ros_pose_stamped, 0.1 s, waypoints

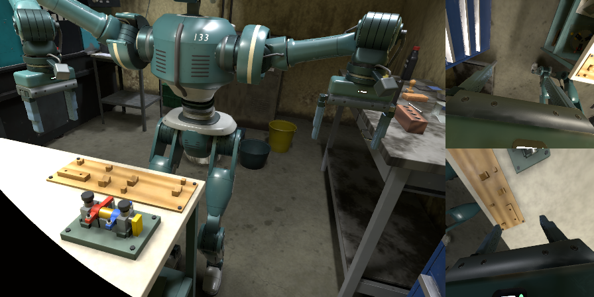R 442 -189 208, 0 0 -100, 98 -18 0, 80. L 356 468 252, 0 0 -100, 0 -100 0, 110. Base. Camera 936 335 488, -86 -19 -47, -26 96 7
right_pose: {position: {x: 0.4416, y: -0.1886, z: 0.2081}, orientation: {x: 0.769, y: 0.639, z: 0.002, w: 0.001}}
right_gripper: {position: 0.0802}
left_pose: {position: {x: 0.3564, y: 0.4677, z: 0.2518}, orientation: {x: 1.000, y: 0.000, z: 0.000, w: 0.000}}
left_gripper: {position: 0.1100}
base: {forward: 0.0000, left: 0.0000, turn_left: 0.000}

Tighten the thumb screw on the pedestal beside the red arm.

right_pose: {position: {x: 0.4402, y: -0.1899, z: 0.2084}, orientation: {x: 0.769, y: 0.639, z: -0.003, w: 0.002}}
left_pose: {position: {x: 0.3566, y: 0.4679, z: 0.2516}, orientation: {x: 1.000, y: 0.000, z: 0.000, w: 0.000}}
